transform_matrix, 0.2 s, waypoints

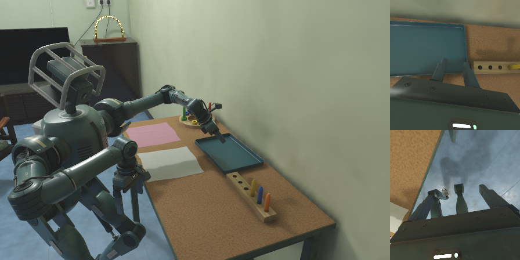R 388 -152 928, 0 0 -100, 0 -100 0, 110. L 546 370 959, 51 34 -79, 55 -83 0, 38. Base. Camera 920 -861 1613, -34 83 -43, 92 39 1
right matrix: 1.000 0.000 0.001 0.388 0.000 -1.000 0.001 -0.152 0.001 -0.001 -1.000 0.928; gripper: 0.110
left matrix: 0.657 0.553 0.513 0.546 0.436 -0.833 0.340 0.370 0.615 0.000 -0.788 0.959; gripper: 0.038
base: 0.000 0.000 0.000

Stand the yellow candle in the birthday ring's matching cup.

right matrix: 1.000 0.000 0.000 0.388 0.000 -1.000 0.002 -0.152 0.000 -0.002 -1.000 0.928
left matrix: 0.699 0.463 0.545 0.581 0.365 -0.886 0.285 0.311 0.615 0.000 -0.788 0.959
